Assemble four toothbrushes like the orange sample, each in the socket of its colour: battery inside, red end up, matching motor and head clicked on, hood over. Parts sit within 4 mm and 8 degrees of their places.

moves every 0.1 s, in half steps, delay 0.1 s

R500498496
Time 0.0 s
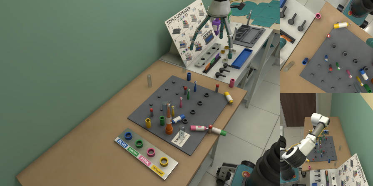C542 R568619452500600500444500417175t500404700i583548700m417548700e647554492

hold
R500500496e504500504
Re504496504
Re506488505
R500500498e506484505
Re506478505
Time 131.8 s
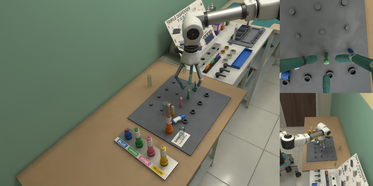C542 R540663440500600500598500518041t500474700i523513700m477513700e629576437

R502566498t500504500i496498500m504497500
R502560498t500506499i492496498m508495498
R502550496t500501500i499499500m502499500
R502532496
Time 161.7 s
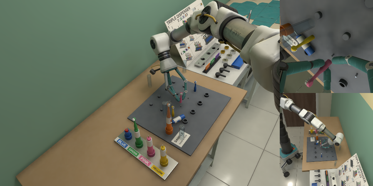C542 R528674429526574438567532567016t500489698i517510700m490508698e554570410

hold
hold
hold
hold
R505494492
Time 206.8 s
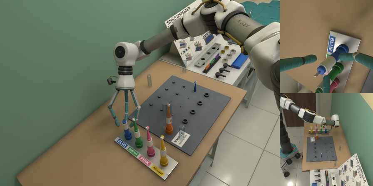C542 R466660387490585449584535541049t500471699i530517700m475515700e557565411

R498488482567476493500i496498500
R498490484561478492500
R497492488549484493500i499499500
R499492492537488494500
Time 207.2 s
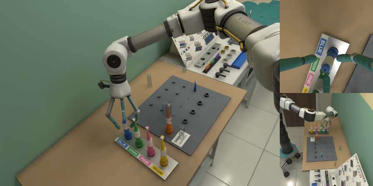C542 R466660386497599484577512562046t500471699i525515700m475515700e553564411

R500494496521492496500
hold
hold
hold
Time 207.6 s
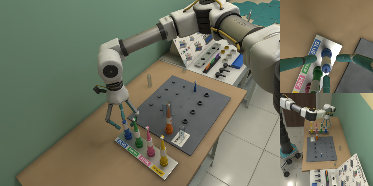C542 R465659386500600500574500567046t500471699i525515700m475515700e549565410

R505500494500502500500t500503500i497499500m503498500
R505500494500504500500t500508500i493496500m507495500
R507500495t500512500i490494500m511494500
R504498496t500512500i490494500m511494500
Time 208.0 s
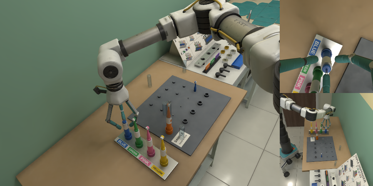C542 R466659386500600500575500567034t500477699i521512700m480512700e549565410

Rt500505499i493496498m507496498
Rt500518493i477486490m523486490
Rt500528488i465479482m534480482
R502500496t500532486i461477479m539478479
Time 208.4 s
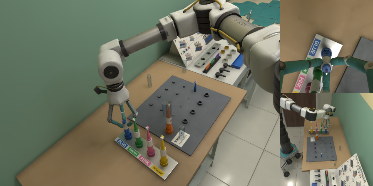C542 R466659386500600500575500566016t500486698i513508698m488507698e549565410

R502510496t500534484i456474474m543476474
R502522498t500534484e494498501
R502526498i455473473m544475473
R502530498t500535484i453471471m545474472
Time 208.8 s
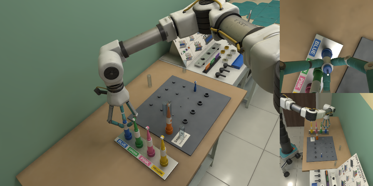C542 R466661386499600500575500566015t500488697i513508698m489507698e549565410

R504530500t500537482i452471470m547472470
R504526500500500498500
R504518502i451471470
R504508502
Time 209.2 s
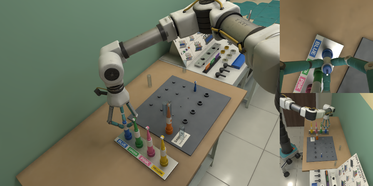C542 R466661385499600501575500566014t500488697i513508698m489507697e548564410

R504502502
R504496500
R504496498
hold
